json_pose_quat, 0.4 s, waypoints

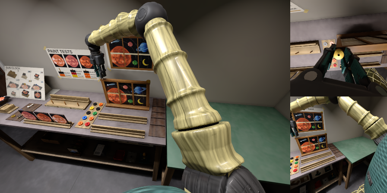R 941 -273 282, 0 0 -100, -93 -38 0, 27. Base. Head -38 37. Camera 119 -54 661, 63 -49 -60, -62 -79 0
{"arm": {"position": [0.941, -0.273, 0.282], "rotation": [0.001, -0.830, 0.558, -0.001], "gripper": 0.027}, "base": [0.000, 0.000, 0.000], "head": [-0.663, 0.646]}

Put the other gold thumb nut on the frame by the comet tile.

{"arm": {"position": [0.942, -0.272, 0.279], "rotation": [-0.001, -0.826, 0.563, -0.006], "gripper": 0.000}}
